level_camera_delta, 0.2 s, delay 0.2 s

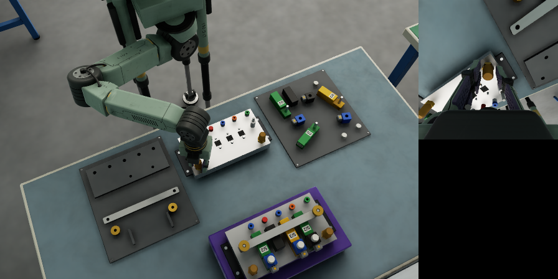R -58 1082 456, 0 100 0, -98 0 18, 31. Base. Camera 1149, -2 90 44, 100 2 0

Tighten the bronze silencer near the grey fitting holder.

R501500500500391500500 B500500500
